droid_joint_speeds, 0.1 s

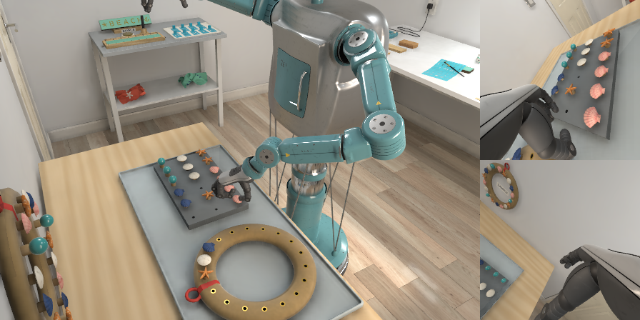R joints 113 33 -59 95 75 -111 55, 489 -170 535, 0 0 -100, 100 0 0, 96, tips 15 -12 123, 21 106 124, 4 106 125. L joints 56 61 -77 105 55 -37 16, 474 247 70, 2 0 -100, -81 58 -2, 23, tips 16 -20 107, 16 -74 107, 7 -43 74. Torso joints 354. Base. Camera 838 1033 820, -37 -73 -57, -89 45 0

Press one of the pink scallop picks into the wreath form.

[0.00, 0.00, 0.00, 0.00, 0.00, 0.00, 0.00, 0.00, 0.000, 0.000, 0.000, 0.000, 0.000, 0.000, 0.000, 0.000, 0.000, -0.09, -0.02, -0.03, 0.28, -0.19, -0.09, 0.10, 0.76, 0.000, 0.000, 0.000, 0.000, 0.000, 0.000, 0.000, 0.000, 0.000, 0.000, 0.000, 0.000, 0.00]
